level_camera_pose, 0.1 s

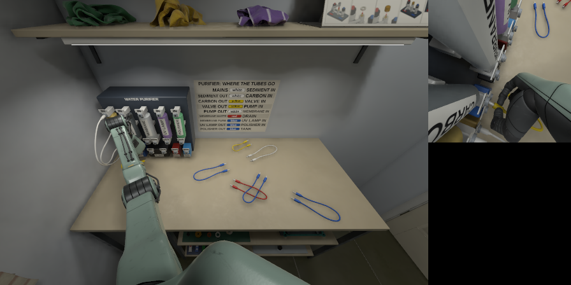R -482 618 613, -67 66 34, 69 72 -5, 0, tips 25 42 129, 27 67 131, 8 54 75, -14 52 67. Base. Head -63 43. Camera 758, 0 68 73, 100 0 0
R379655403433566534569572495000t500500500i500500500m500500500r500500500 B500500500 E500500

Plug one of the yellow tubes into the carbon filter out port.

R380654403433566534569572495000t503519490i502480486m500500501 E501500
